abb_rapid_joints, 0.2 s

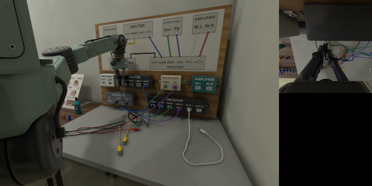R joints -45 106 80 55 -97 -104 -13, 848 175 995, 4 0 -100, 1 -100 0, 11. Torso joints 609. Base. Camera 154 -213 1130, 90 35 -25, 35 -94 -2
MoveAbsJ [-44.9,106.0,80.5,55.5,-97.3,-104.4,-13.3], vmax, fine, tool0;
g_MoveTo 10.9;
Set_torso [609.3];
Set_base [0.0,0.0,0.0];

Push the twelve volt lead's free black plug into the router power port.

MoveAbsJ [-44.3,106.0,80.6,54.5,-97.1,-104.4,-12.9], vmax, fine, tool0;
g_MoveTo 1.5;
Set_base [0.2,0.0,0.0];
